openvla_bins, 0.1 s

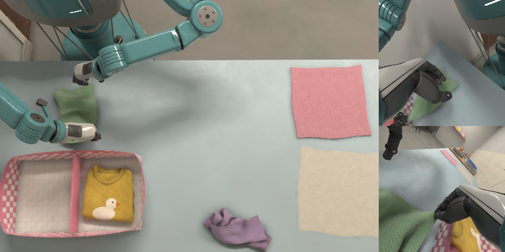R -311 33 1213, 2 23 97, 100 -1 -2, 0, tips 16 38 125, 20 45 124, 6 49 126. L -313 -151 1251, 0 23 97, 100 -1 1, 31, tips 15 -24 125, 21 -70 125, 4 -70 125. Base. Camera 2042, 0 -23 -97

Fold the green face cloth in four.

128 128 128 128 128 128 0 128 128 128 128 128 128 128 128 128 125 130 131 128 127 123 63 128 128 128 128 129 128 128 129 128 128 128 128
